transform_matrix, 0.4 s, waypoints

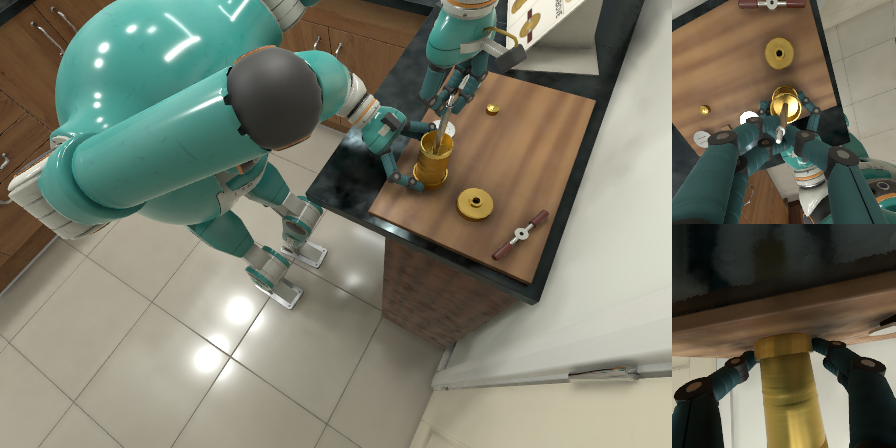R 458 144 853, 84 -3 -54, 10 99 10, 65, tips 0 -38 145, 12 37 149, -12 52 147. L 461 148 1015, 1 0 -100, -42 -91 0, 0, tips 0 8 144, 12 -12 147, -12 1 142. Base. Camera 552 -244 1407, -31 33 -89, 86 50 -11
right matrix: -0.532 0.098 0.841 0.458 0.138 0.990 -0.028 0.144 -0.835 0.101 -0.540 0.853; gripper: 0.065; thumb: 0.000 -0.038 0.145; index: 0.012 0.037 0.149; middle: -0.012 0.052 0.147
left matrix: 0.908 -0.418 0.006 0.461 -0.418 -0.908 -0.001 0.148 0.006 -0.001 -1.000 1.015; gripper: 0.000; thumb: 0.000 0.008 0.144; index: 0.012 -0.012 0.147; middle: -0.012 0.001 0.142
base: 0.000 0.000 0.000

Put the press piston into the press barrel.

right matrix: -0.531 0.099 0.841 0.458 0.137 0.990 -0.029 0.144 -0.836 0.100 -0.540 0.853; gripper: 0.050; thumb: 0.000 -0.027 0.143; index: 0.012 0.020 0.146
left matrix: 0.908 -0.418 0.006 0.456 -0.418 -0.908 -0.002 0.146 0.006 -0.001 -1.000 0.968; thumb: 0.000 -0.009 0.136; index: 0.012 0.009 0.137; middle: -0.012 0.006 0.139
